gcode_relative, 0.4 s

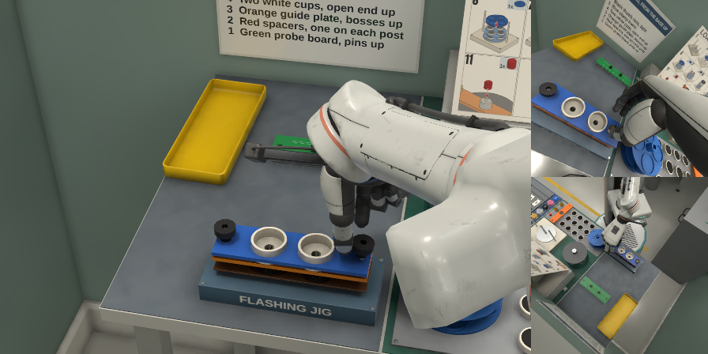R 466 -233 99, 0 0 -100, 57 -82 0, 34, tips 24 40 177, 34 95 178, 9 95 178, -14 57 93, -30 55 85. Base. Camera -105 412 892, 58 -51 -63, -68 -74 -3

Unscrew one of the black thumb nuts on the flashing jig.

G91 G1 X-25.2 Y7.3 Z1.7 A0.0 B0.0 C0.0 S37.3
M100 (thumb) -1.5 -1.8 0.1
